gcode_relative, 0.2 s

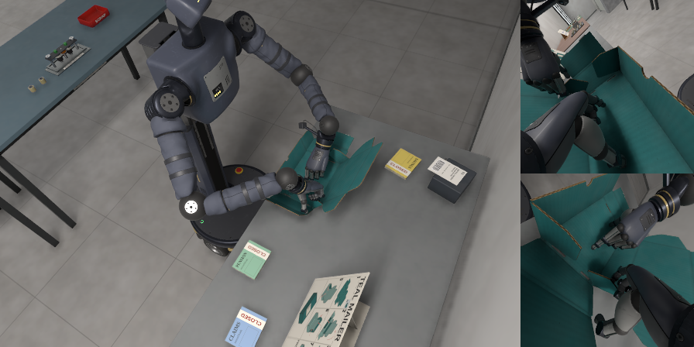R 556 -141 61, 36 -24 -90, 8 97 -23, 41, tips 15 9 117, 15 85 118, 7 44 74, -10 40 66, -21 39 60. L 487 10 13, 1 -1 -100, -2 100 -1, 70, tips 15 13 122, 15 -101 125, 6 -44 75, -10 -40 67, -21 -39 59. Base. Camera 837 -760 1255, -36 45 -82, 86 51 -10

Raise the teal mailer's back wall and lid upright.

T1 G91 G1 X-17.7 Y-1.2 Z-1.6 A-0.1 B-4.4 C-0.6 S41.0
T2 G91 G1 X0.0 Y0.0 Z0.0 A0.0 B0.0 C0.0 S55.0
